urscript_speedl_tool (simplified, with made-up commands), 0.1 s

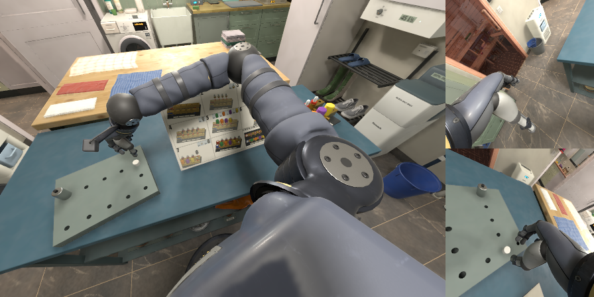R -326 415 305, 1 100 -1, -93 1 36, 33, tips 15 23 125, 23 70 125, 7 71 125, -10 40 66, -21 39 59. L -568 287 -297, 0 100 0, 96 0 -27, 96, tips 15 12 123, 21 -106 124, 4 -106 125, -13 -107 122, -28 -104 102. Base. Head -45 52. Camera 526, 0 79 61, 100 0 0

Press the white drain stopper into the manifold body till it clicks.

right: speedl(in_tool([-0.001, 0.014, 0.045, 0.00, 0.00, 0.00]), a=5)
right: rq_move(168)
right: set_thumb([0.000, 0.000, 0.000])
right: set_index([0.000, 0.000, 0.000])
right: set_middle([0.000, 0.000, 0.000])
right: set_ring([0.000, 0.000, 0.000])
right: set_little([0.000, 0.000, 0.000])
left: speedl(in_tool([0.000, 0.000, 0.000, 0.00, 0.00, 0.00]), a=5)
left: rq_move(0)
left: set_thumb([0.000, 0.000, 0.000])
left: set_index([0.000, 0.000, 0.000])
left: set_middle([0.000, 0.000, 0.000])
left: set_ring([0.000, 0.000, 0.000])
left: set_little([0.000, 0.000, 0.000])
set_base([0.000, 0.000, 0.00])
set_head([0.00, 0.00])
